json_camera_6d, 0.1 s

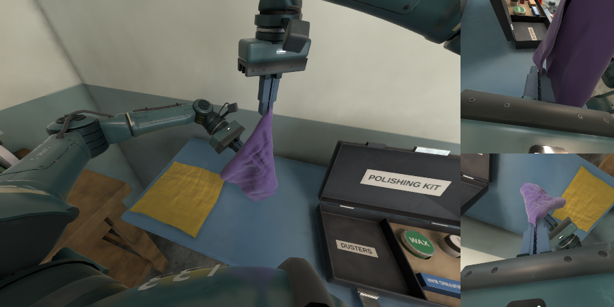R 74 -95 347, 1 75 66, -95 20 -22, 2. L 61 13 501, 72 69 -8, -58 53 -61, 2. Base. Head 20 41. Camera 530, 0 -75 -66
{"right": {"position": [0.074, -0.095, 0.347], "rotation": [0.297, 0.626, -0.721, -0.955, 0.205, -0.215], "gripper": 0.002}, "left": {"position": [0.061, 0.013, 0.501], "rotation": [0.381, -0.490, -0.784, -0.582, 0.532, -0.615], "gripper": 0.002}, "base": [0.000, 0.000, 0.000], "head": [0.352, 0.720]}

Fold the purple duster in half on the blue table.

{"right": {"position": [0.075, -0.095, 0.345], "rotation": [0.298, 0.628, -0.719, -0.955, 0.205, -0.216], "gripper": 0.000}, "left": {"position": [0.061, 0.014, 0.499], "rotation": [0.382, -0.488, -0.785, -0.581, 0.534, -0.614], "gripper": 0.000}, "base": [-0.001, -0.001, 0.000], "head": [0.350, 0.720]}
